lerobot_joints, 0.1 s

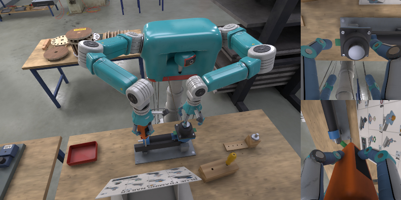R joints 101 56 -91 85 109 -84 96, 516 -238 385, 0 -2 -100, 65 -76 1, 35, tips 0 -23 122, 24 0 122, 0 25 122, -24 0 122. L joints 99 22 -87 86 -79 78 40, 426 -12 302, 0 1 -100, 76 -65 -1, 85, tips 0 50 124, 49 0 123, 0 -49 123, -49 0 123. Torso joints 586. Base. Camera 895 -209 962, -68 1 -73, 7 100 -5
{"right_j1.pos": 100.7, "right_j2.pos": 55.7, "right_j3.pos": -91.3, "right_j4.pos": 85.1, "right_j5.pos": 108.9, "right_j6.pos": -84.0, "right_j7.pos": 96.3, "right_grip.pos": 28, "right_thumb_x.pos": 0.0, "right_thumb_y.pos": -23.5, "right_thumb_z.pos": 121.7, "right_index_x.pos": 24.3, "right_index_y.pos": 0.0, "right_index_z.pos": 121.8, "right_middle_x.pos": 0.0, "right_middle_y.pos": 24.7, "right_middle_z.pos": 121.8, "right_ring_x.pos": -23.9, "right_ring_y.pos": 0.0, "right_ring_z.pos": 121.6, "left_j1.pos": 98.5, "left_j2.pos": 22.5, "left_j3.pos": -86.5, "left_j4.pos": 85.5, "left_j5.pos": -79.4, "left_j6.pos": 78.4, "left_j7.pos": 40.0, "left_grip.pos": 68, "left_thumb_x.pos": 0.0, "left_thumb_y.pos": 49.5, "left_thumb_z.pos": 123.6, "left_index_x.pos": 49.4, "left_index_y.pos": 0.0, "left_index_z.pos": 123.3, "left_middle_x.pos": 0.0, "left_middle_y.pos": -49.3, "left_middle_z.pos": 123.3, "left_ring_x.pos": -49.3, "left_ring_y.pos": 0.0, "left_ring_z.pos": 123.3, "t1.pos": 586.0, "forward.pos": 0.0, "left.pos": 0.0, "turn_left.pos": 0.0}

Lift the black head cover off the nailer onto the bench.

{"right_j1.pos": 100.8, "right_j2.pos": 55.7, "right_j3.pos": -91.2, "right_j4.pos": 85.1, "right_j5.pos": 108.9, "right_j6.pos": -84.1, "right_j7.pos": 96.3, "right_grip.pos": 16, "right_thumb_x.pos": 0.0, "right_thumb_y.pos": 7.5, "right_thumb_z.pos": 101.3, "right_index_x.pos": -17.7, "right_index_y.pos": 0.0, "right_index_z.pos": 87.8, "right_middle_x.pos": 0.5, "right_middle_y.pos": -18.3, "right_middle_z.pos": 88.3, "right_ring_x.pos": 18.0, "right_ring_y.pos": 0.0, "right_ring_z.pos": 88.6, "left_j1.pos": 97.1, "left_j2.pos": 20.6, "left_j3.pos": -87.6, "left_j4.pos": 84.0, "left_j5.pos": -80.9, "left_j6.pos": 76.8, "left_j7.pos": 40.1, "left_grip.pos": 68, "left_thumb_x.pos": 0.0, "left_thumb_y.pos": 49.7, "left_thumb_z.pos": 123.6, "left_index_x.pos": 49.7, "left_index_y.pos": 0.0, "left_index_z.pos": 123.3, "left_middle_x.pos": 0.0, "left_middle_y.pos": -49.7, "left_middle_z.pos": 123.3, "left_ring_x.pos": -49.7, "left_ring_y.pos": 0.0, "left_ring_z.pos": 123.3, "t1.pos": 586.0, "forward.pos": 0.0, "left.pos": 0.0, "turn_left.pos": 0.0}
